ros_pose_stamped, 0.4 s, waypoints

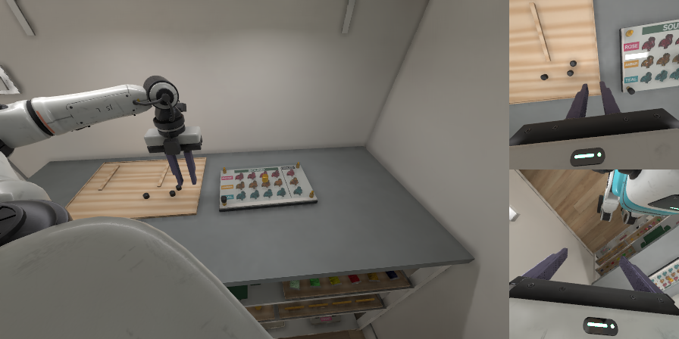R 292 -231 383, 0 0 -100, 0 100 0, 128. L 309 504 95, 0 0 -100, 77 -64 0, 29. Base. Head 43 39. Camera 133 58 487, 57 53 -63, 68 -73 0
right_pose: {position: {x: 0.2924, y: -0.2314, z: 0.3831}, orientation: {x: 0.001, y: 1.000, z: 0.001, w: 0.000}}
right_gripper: {position: 0.1280}
left_pose: {position: {x: 0.3092, y: 0.5043, z: 0.0946}, orientation: {x: 0.907, y: 0.422, z: -0.001, w: 0.001}}
left_gripper: {position: 0.0290}
base: {forward: 0.0000, left: 0.0000, turn_left: 0.000}
head: {pan: 0.750, tilt: 0.681}

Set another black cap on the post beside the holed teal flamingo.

right_pose: {position: {x: 0.2925, y: -0.2314, z: 0.3831}, orientation: {x: 0.001, y: 1.000, z: 0.000, w: 0.000}}
left_pose: {position: {x: 0.2789, y: 0.5628, z: 0.0628}, orientation: {x: 0.906, y: 0.422, z: 0.000, w: -0.001}}
base: {forward: -0.0001, left: 0.0000, turn_left: 0.000}
